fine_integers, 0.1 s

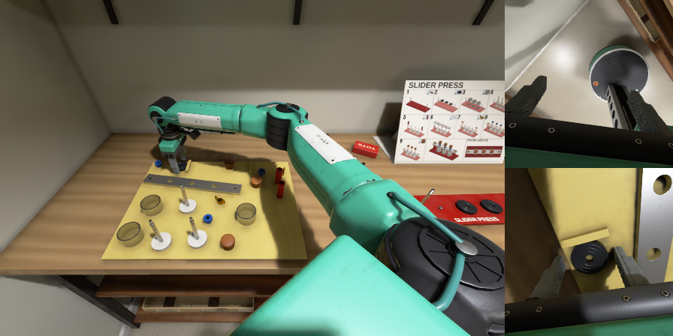R 749 -194 25, 0 0 -100, -73 68 0, 67. L 350 353 328, 0 0 -100, 0 -100 0, 110. Base. Head -37 42. Camera 122 -50 527, 59 -45 -67, -61 -80 0
74943,-19448,2497,-12523,28785,-44,6655,35032,35269,32800,-31381,-7,43,11000,0,0,0,-6502,7257

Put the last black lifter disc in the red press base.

74868,-19451,2290,-12525,28769,-50,6655,35003,35280,32803,-31368,-6,21,11000,15,17,1,-6472,7262
